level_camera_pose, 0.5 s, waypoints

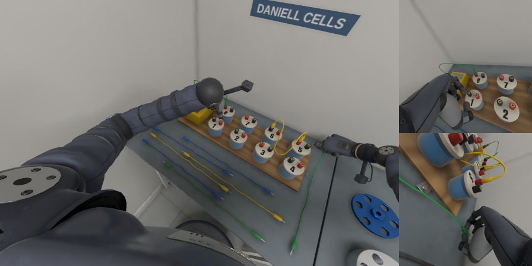R 577 604 352, 30 88 37, -77 0 63, 2, tips 18 34 106, 19 58 108, 6 44 63, -10 42 56, -22 41 51. L 83 433 428, 26 97 2, 8 0 -100, 9, tips 18 -30 106, 18 -64 108, 6 -44 74, -10 -40 66, -21 -39 59. Base. Camera 643, 0 80 60, 100 0 0
R644651338530588537423500563002t500500500i500500500m500500500r500500500l500500500 L521608357526597502508500400009t500500500i500500500m500500500r500500500l500500500 B500500500

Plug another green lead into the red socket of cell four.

R638640334513599511435500576000t500503499i501496498m500500501r500500501l501500501 Lt501500500m499500500l499500499 B500500501
